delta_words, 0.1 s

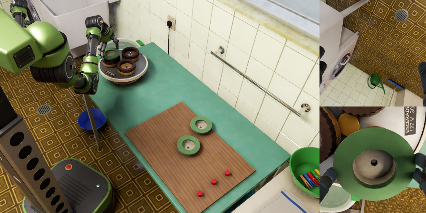R -296 996 1369, 0 100 0, -64 0 -76, 103, tips 0 -58 146, 12 63 147, -12 61 147. L -904 1029 1635, -11 88 47, -55 33 -76, 126, tips 0 75 145, 12 -74 147, -12 -74 147. Base. Camera 1981, 0 73 68, 100 0 0

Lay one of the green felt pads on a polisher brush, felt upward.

R right 1 down 3 away 1 close 15t500518501i500484502m500486502 L right 0 B500500500
